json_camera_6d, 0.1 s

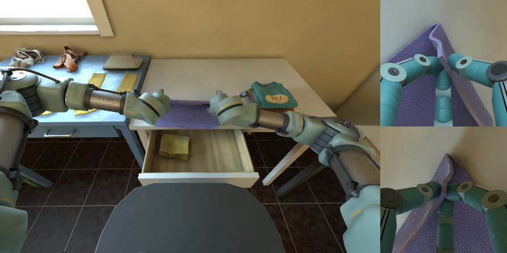R 116 -99 659, 1 -24 97, -1 97 24, 1, tips 0 -11 146, 6 5 144, -4 5 143. L -117 -106 665, 1 -24 97, 0 -97 -24, 2, tips 0 13 146, 7 -4 144, -4 -3 143. Base. Head 0 49. Camera 1295, 0 -66 -75
{"right": {"position": [0.116, -0.099, 0.659], "rotation": [1.000, 0.007, -0.004, -0.006, 0.970, 0.242], "gripper": 0.001, "thumb": [0.000, -0.011, 0.146], "index": [0.006, 0.005, 0.144], "middle": [-0.004, 0.005, 0.143]}, "left": {"position": [-0.117, -0.106, 0.665], "rotation": [-1.000, -0.003, 0.010, 0.001, -0.970, -0.243], "gripper": 0.002, "thumb": [0.000, 0.013, 0.146], "index": [0.007, -0.004, 0.144], "middle": [-0.004, -0.003, 0.143]}, "base": [0.000, 0.000, 0.000], "head": [0.001, 0.850]}

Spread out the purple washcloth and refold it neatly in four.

{"right": {"position": [0.114, -0.077, 0.649], "rotation": [1.000, 0.007, -0.006, -0.005, 0.971, 0.240], "gripper": 0.000, "thumb": [0.000, 0.000, 0.140], "index": [-0.004, -0.003, 0.137], "middle": [0.005, -0.003, 0.137]}, "left": {"position": [-0.121, -0.087, 0.657], "rotation": [-1.000, -0.003, 0.009, 0.000, -0.970, -0.242], "gripper": 0.000, "thumb": [0.000, 0.001, 0.140], "index": [-0.004, 0.003, 0.137], "middle": [0.005, 0.003, 0.137]}, "base": [0.000, 0.000, 0.000], "head": [-0.001, 0.850]}
